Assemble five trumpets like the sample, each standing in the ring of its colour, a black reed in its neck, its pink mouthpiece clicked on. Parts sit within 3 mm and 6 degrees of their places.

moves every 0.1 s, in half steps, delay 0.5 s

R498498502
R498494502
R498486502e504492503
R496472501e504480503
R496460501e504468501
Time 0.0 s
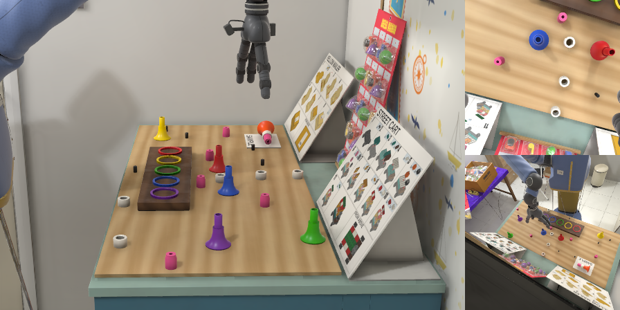C518 R516601698500600500475500597152t500408677i515590678m485590678e459495604

R496452501e504464503
R498448502e501460504
R497454504e503462505
R497454504e504462503
R498454502e504462503
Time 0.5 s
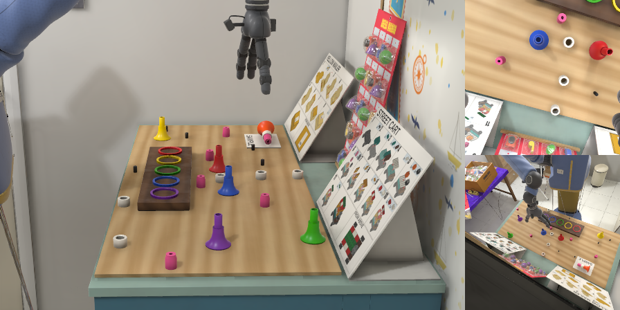C518 R516596698499600500475500597152t500408677i515590678m485590678e459491604

R498458502e506464501
R496454501e505462503
R496456501e505462503
R496456501e504462503
R498456502e505464503
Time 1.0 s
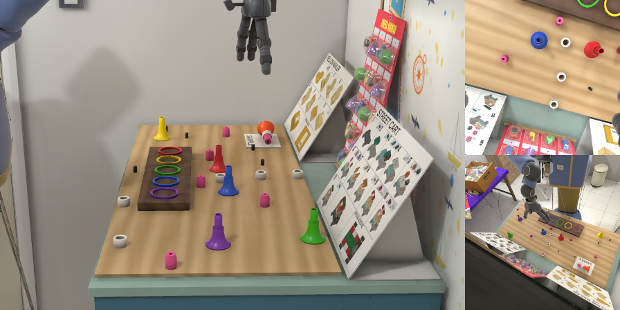C518 R516583698499600500475500597152t500408677i515590678m485590678e458479604

R498456502e505464503
R498456502e504462503
R496456501e504462503
R495456503e505464503
R497456504e505464503
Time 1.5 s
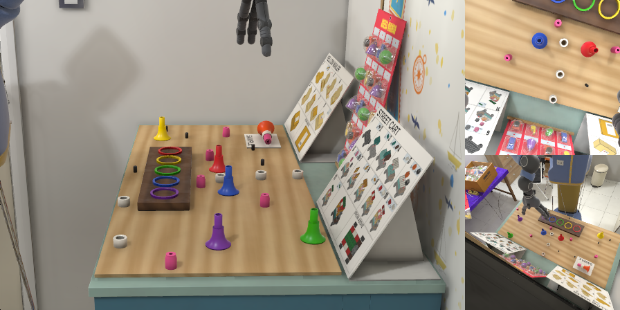C518 R516572698499600500475500597152t500408677i515590678m485590678e458468604

R498458502e505464503
R496464501e508466502
R496476501e508476502
R498488502e506492501
hold
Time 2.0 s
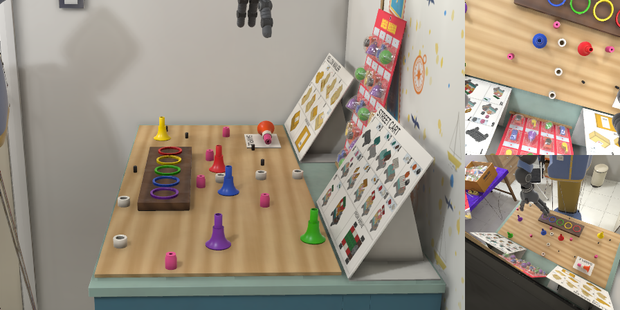C518 R516561698499600500475500597152t500408677i515590678m485590678e458456604

hold
hold
hold
R484514499500502500500t500503500i500497500m500497500
R473532494500504500500t500512500i500489500m500489500
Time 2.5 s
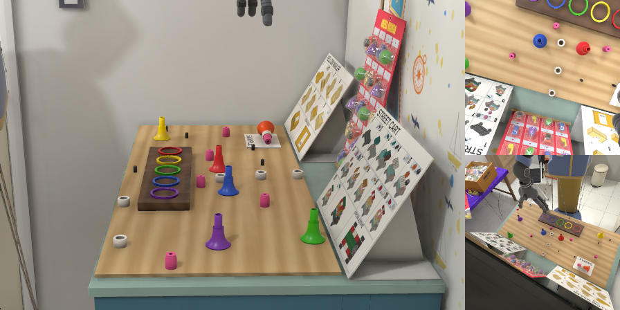C518 R516556698499600500475500597152t500408677i515590678m485590678e459451604

R464552488500506500500i500489500m500489500
R456562487500506498500t500510499i500490499m500490499
R446578485500508500500t500507499i500490499m500490499e523538466
R440586484500510500500t500506500i500489500m500489500e523540468
R439588481500510500500t500506500i500488500m500488500e525546466
R439588481500508500500t500507500i500488500m500488500e527550469
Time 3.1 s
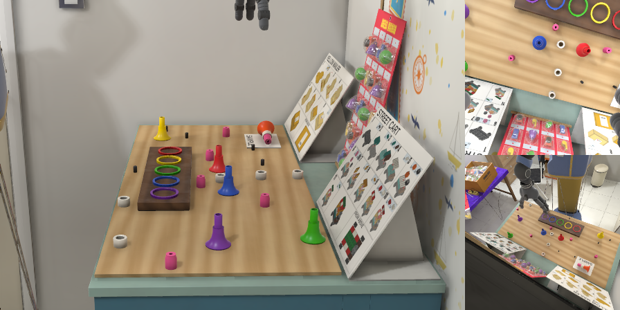C518 R513561697499600500477500597143t500417677i515582679m485582679e461454600

R439590479500510500500t500507500i500488500m500488500e526550473
R440588482502510500500t500508500i500488500m500488500e526550475
R446578485502508500500t500508500i500488500m500488500e524546482
R452566486500506500500t500509500i500488500m500488500
R462552488500506500500t500509500i500488500m500488500
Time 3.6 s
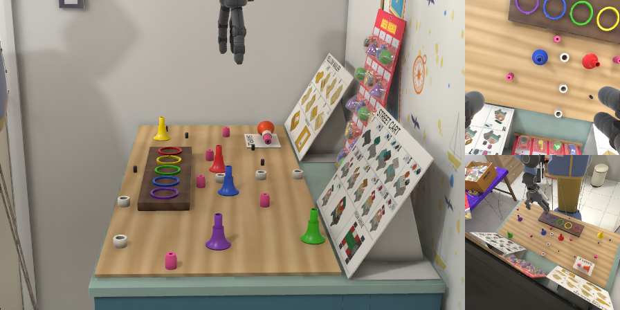C518 R498583692500600500485500599114t500428677i515565678m485565678e467464592

R473534492t500510500i500488500m500488500
R484516497500502500500t500509500i500488500m500488500
R494504501t500511500i500495500m500495500
Rt500512500i500495500m500495500
Rt500512500i500496500m500496500
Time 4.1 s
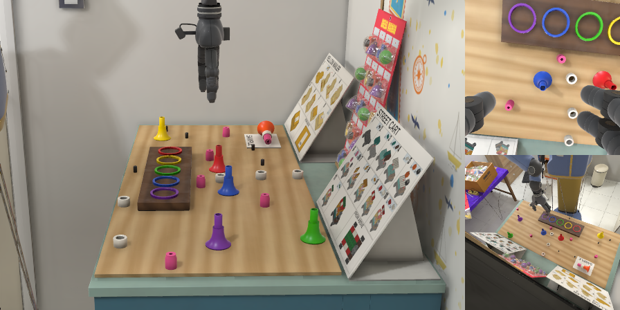C518 R485605687501600500492500600083t500441677i515546678m485546678e472474588

Rt500512500
Rt500502499i500496499m500496499
R495494503t500503500i500499500m500499500
Rt500503500i500498500m500498500
Rt500508499i500496500m500496500
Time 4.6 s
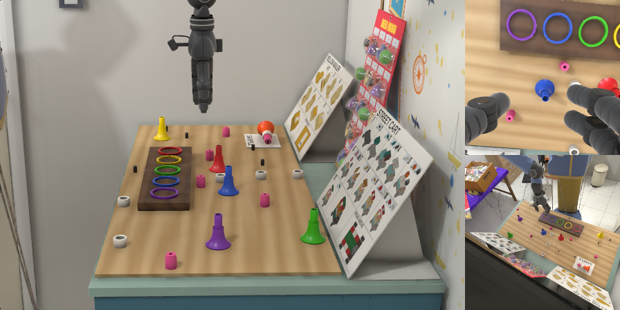C518 R483609686501600500494500600054t500458677i515534678m485534678e473476588

R496496501t500501500i500500501m500500501
Rt500499500i500502500m500502500
hold
B499502500
B497511500
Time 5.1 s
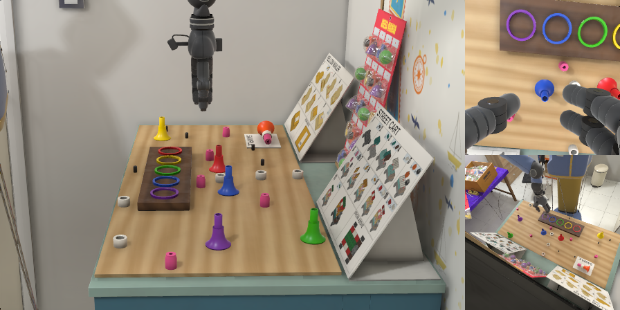C518 R482609686501600500494500600041t500467677i515530678m485530678e473476588

B495524500
B492536500
B489547500
B487555500
B486559500
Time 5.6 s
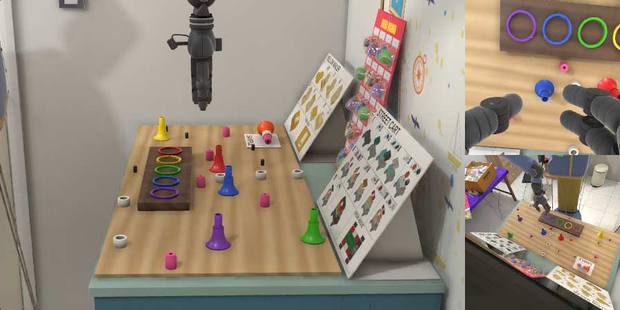C518 R482609686500600500494500600041t500467676i515531678m485531678e472476589

B485561501
B486559501
B487555500
B489547500
B491537500
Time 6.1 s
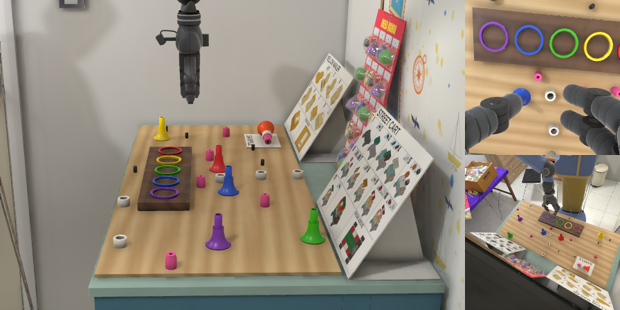C518 R470608708501600500494500600041t500467676i515531678m485531678e460476613

B494524501
B498511501
hold
hold
hold
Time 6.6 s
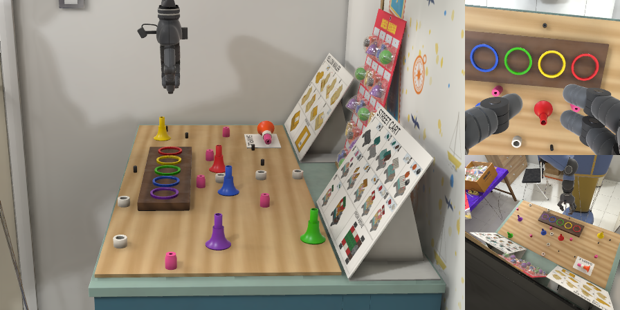C518 R456608734501600500494500600041t500467676i515531678m485531678e447476636

hold
hold
hold
hold
hold
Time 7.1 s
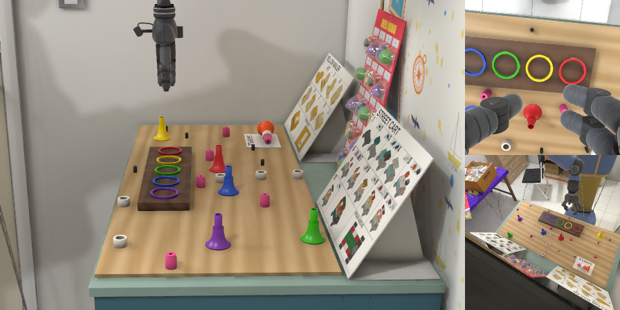C518 R455609737500600500494500600041t500467676i515531678m485531678e446476639

R511510498
R523522499
R537536498
R547544498502502500500
R556552495e519542498
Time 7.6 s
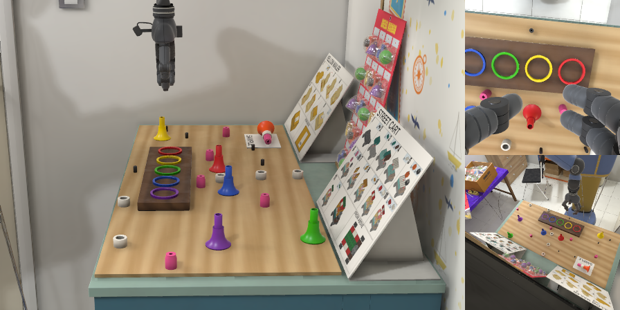C518 R455608738501600500493500600041t500467676i515531678m485531678e446476640

R561558492502502498500e518542502
R565560493e520546502
R565562493502500498500e520550502
R567560493502500498500e520550504
R565560493502502498500e522566494
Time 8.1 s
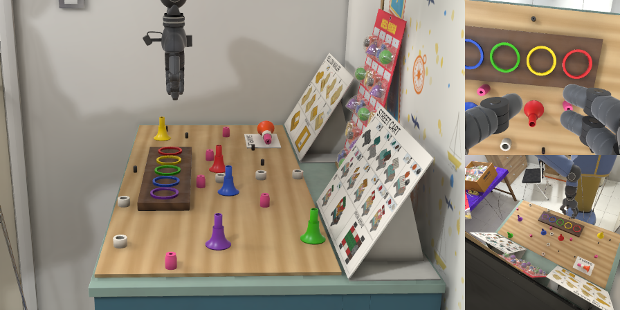C518 R464617737500600501494499600041t500467676i515531678m485531678e450484640

R557554493e522578490
R548548494
R533536497
R518526500502500498500
R506514501
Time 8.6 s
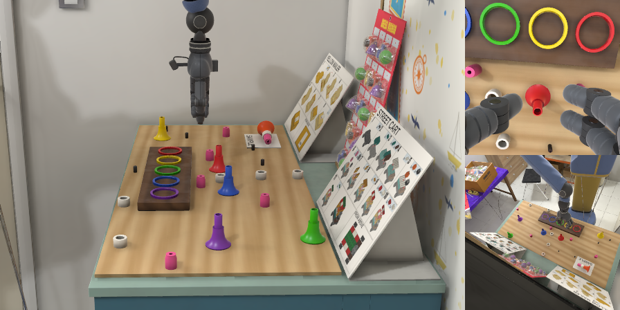C518 R482634735499600502495498600041t500467676i515531678m485531678e455497642

R502502500
hold
hold
R495520503498502498500t500503500i500496500m500496500
R495544505t500504500
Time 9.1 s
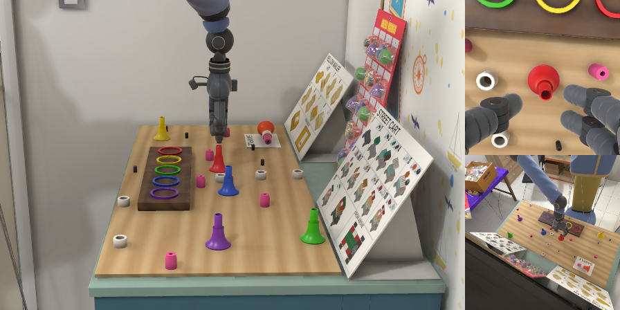C518 R492646734499600503496496600041t500467676i515531678m485531678e458507641

R495558505t500504500i500496500m500496500
R497556504t500504500i500496500m500496500e510538512
R496546501t500504500i500496500m500496500e508532512
R498530502t500504500i500496500m500496500e505524505
R498514502t500504500i500496500m500496500
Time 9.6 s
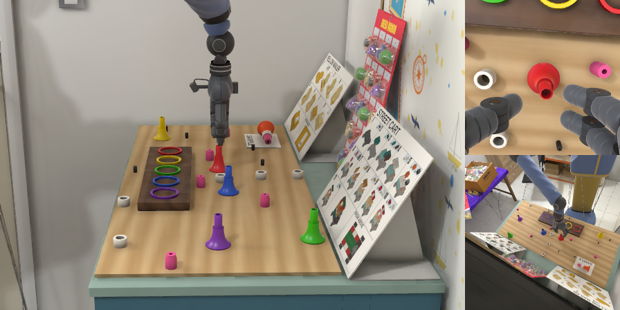C518 R492649734500600503496497600038t500469676i515529678m485529678e459510643

Rt500504500i500496500m500496500
Rt500504500i500496500m500496500
Rt500504500i500496500m500496500
R498498500t500501500i500495500m500496500
Rt500499500i500501500m500496500
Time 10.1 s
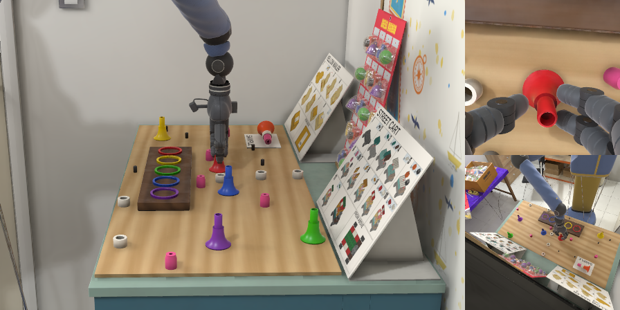C518 R492662734500600503496497600026t500475676i515523678m485523678e460517645

Ri500501500m500495500
Rt500502499i500498499m500500499
R498496502t500507498i500494499m500498499
R495484503
R491470506t500507498i500494498m500496499
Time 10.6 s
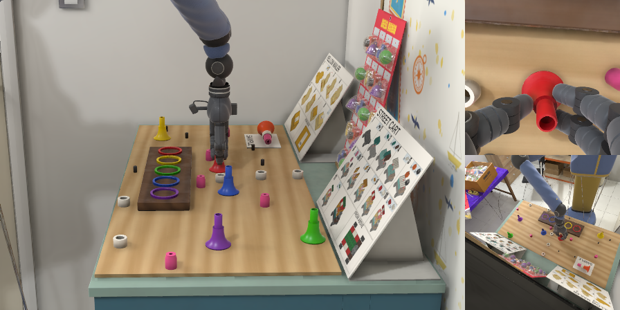C518 R493662734500600503496497600018t500478677i515519678m485518678e460517645

R474462515t500507498i500493498
R455462529i500492497m500495498
R433466545t500508497m500495498e500482520
R419470555i500492497m500494498e501482533
R414474558e503488535
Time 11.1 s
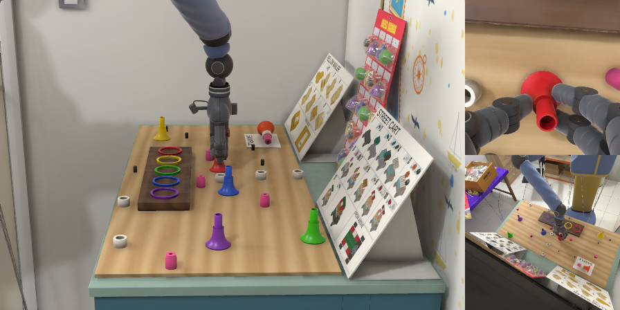C518 R492660734500600503496497600016t500479676i515519679m485517678e460515644

R415476556500498502500t500509497i500491497e503492533
R422480549m500494498e503496533
R434484543t500510497i500490497m500493498e504500531
R448490534e503502525
R460496524t500511496e502504519
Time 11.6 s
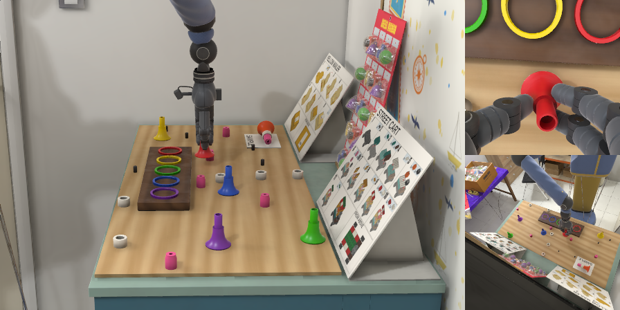C518 R477652744501600503496497600015t500480676i515519678m485516677e460510650

R476500516e502506511
R486502509i500490496e503510505
Re502508498
hold
hold
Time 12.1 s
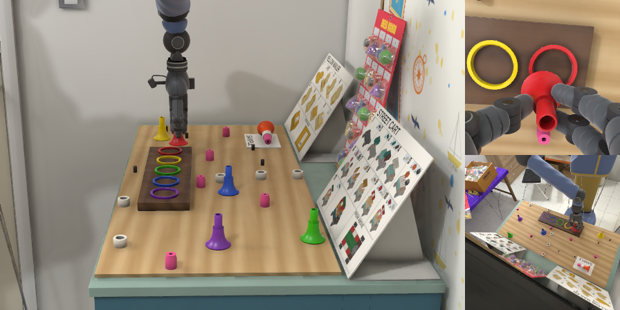C518 R460648755500600503495497600014t500480676i515518678m485515678e460509658

hold
R489506504502500500500
R485516505504500503500
R487522503
R495518503
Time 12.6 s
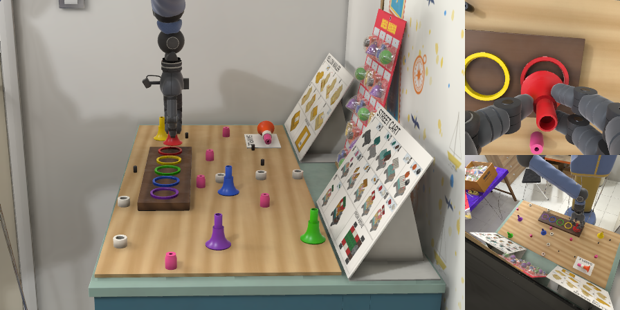C518 R457649757500600503495497600014t500480676i515518678m485515678e460509659

R497514504
R498512502
R496512501
R498512502e502508502
hold
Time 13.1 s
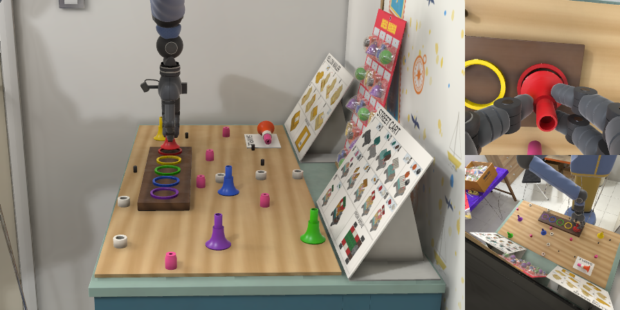C518 R456653757498600505495495600014t500480676i515518678m485515678e461513659

hold
hold
Rt500505498i500495498m500497499
R498498500t500500501i500499500m500499500
Rt500499500i500501500m500502500
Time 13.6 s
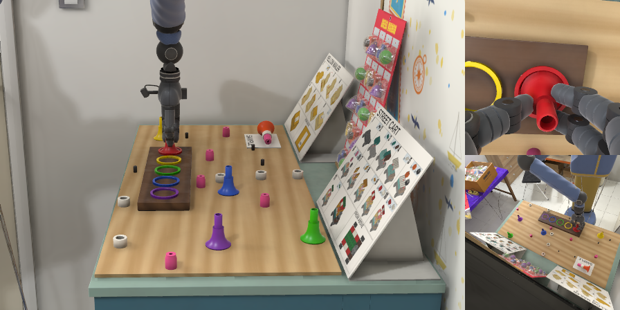C518 R455656757498600505495495600014t500480676i515518678m485515678e461515660

R498494502t500497500i500503500m500503500
R498480502t500496500i500504500m500504500
R498464502t500492500i500508500m500511500
R496444501t500491500i500510500m500513500
R494432509i500507500m500510500e491458496
R489442543e493464531
R482466576e499488571
R480488598498500500500e501502592
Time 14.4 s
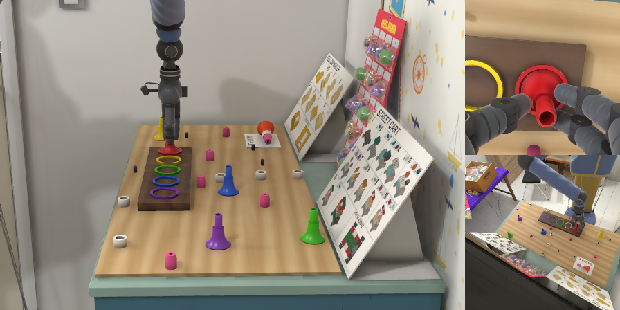C518 R456652757499600505496495600026t500474677i515524678m485521678e461513659

R478500604498500498500e500510600
R476508603e498518600
R477506601e494520597
R477506601e490520596
R478508597500500498500e487522593
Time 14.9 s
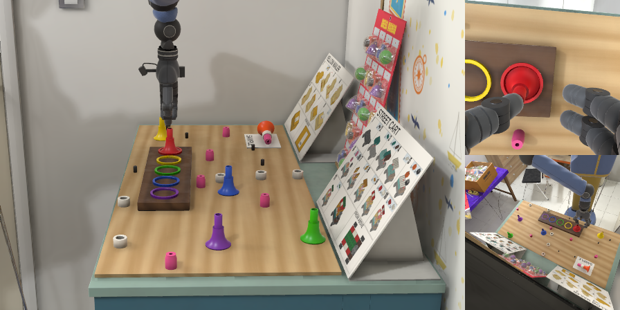C518 R453641771499600505496495600041t500468677i515531678m485531678e459506671

R479510590e484520589
R482508578
R486510558
R490512539
R494508519
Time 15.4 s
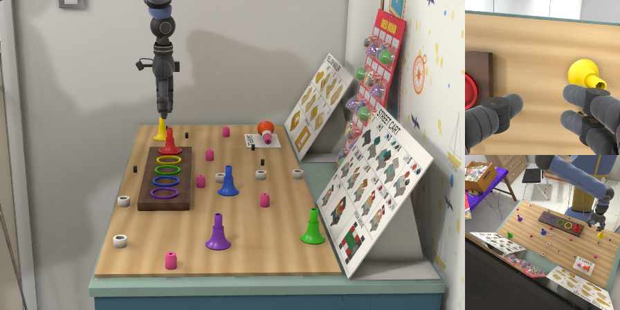C518 R447644798500600504495496600041t500468677i515531678m485531678e457509698

hold
hold
hold
R498520502t500505500i500494500m500495500
R500542502498500500500
